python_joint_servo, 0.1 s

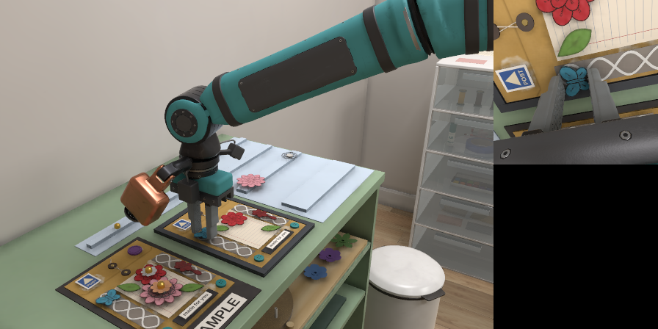R joints -2 4 111 0 64 -77, 664 21 19, 0 0 -100, -98 19 0, 26. Camera 290 671 494, 36 -83 -42, -92 -39 -2
arm.servo_j([-0.034, 0.070, 1.945, 0.003, 1.126, -1.348])
arm.gripper.move(0.026)

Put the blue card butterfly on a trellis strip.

arm.servo_j([-0.034, 0.073, 1.952, 0.004, 1.116, -1.348])
arm.gripper.move(0.020)
